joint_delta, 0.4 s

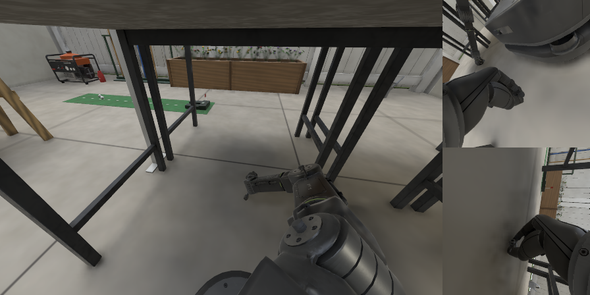R joints 32 66 -74 64 3 -45 62, 418 -657 11, -22 -68 -70, 95 -31 0, 4, tips 13 28 104, 13 50 106, 5 37 55, -8 33 49, -18 34 44. L joints 67 66 -91 116 108 -59 -73, 359 189 157, 1 0 -100, 34 94 0, 0, tips 13 -35 104, 20 -42 105, 5 -42 105, -8 -34 51, -18 -34 47. Torso joints 17. Base. Head -45 35. Camera 113 -63 704, 58 -58 -57, -71 -71 0

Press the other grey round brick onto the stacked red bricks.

R508542507561525476476496t500507498i501492497m500501497r500501499l500501499 Lt500496499i500502499m500502499r500500500l500500500 B500500500
